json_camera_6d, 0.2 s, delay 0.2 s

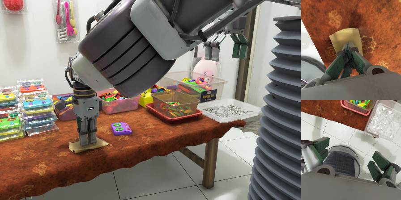R 243 -131 748, -1 96 30, 87 -14 48, 112. L -201 127 749, -1 95 30, -60 -25 76, 0. Camera 724, 1 -95 -30
{"right": {"position": [0.243, -0.131, 0.748], "rotation": [-0.500, -0.260, 0.826, 0.866, -0.141, 0.479], "gripper": 0.112}, "left": {"position": [-0.201, 0.127, 0.749], "rotation": [-0.803, 0.166, -0.573, -0.596, -0.247, 0.764], "gripper": 0.000}}

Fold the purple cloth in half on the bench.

{"right": {"position": [0.243, -0.131, 0.748], "rotation": [-0.499, -0.261, 0.826, 0.866, -0.140, 0.480], "gripper": 0.112}, "left": {"position": [-0.196, 0.131, 0.745], "rotation": [-0.803, 0.165, -0.573, -0.596, -0.247, 0.764], "gripper": 0.000}}
